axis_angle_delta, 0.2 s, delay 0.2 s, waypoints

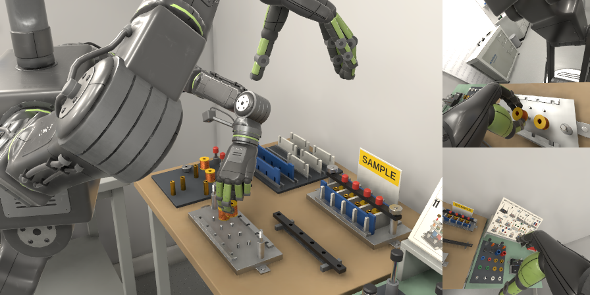R 425 -221 1334, 0 0 -100, 100 0 0, 96, tips 15 -12 123, 21 106 124, 4 106 125, -13 107 122, -28 104 102. L 362 107 926, 0 1 -100, 49 87 0, 20, tips 15 -27 124, 24 -61 126, 6 -63 125, -10 -42 58, -22 -41 52. Base. Camera 251 -884 1542, 8 90 -43, 99 -11 -3

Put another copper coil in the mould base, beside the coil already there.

right position: 0.0 0.0 0.0; rotation: -0.04 -0.99 -0.09 0.1; thumb: 0.0 0.0 0.0
left position: -0.1 0.1 -1.5; rotation: -0.45 0.44 0.78 0.4; gripper: 0.5; thumb: 0.1 -0.7 -0.2; index: -0.1 0.5 -0.1; middle: 0.0 0.2 -0.1; ring: 0.0 0.0 0.0; little: 0.1 0.1 0.1
base: 0.0 0.0 0.0
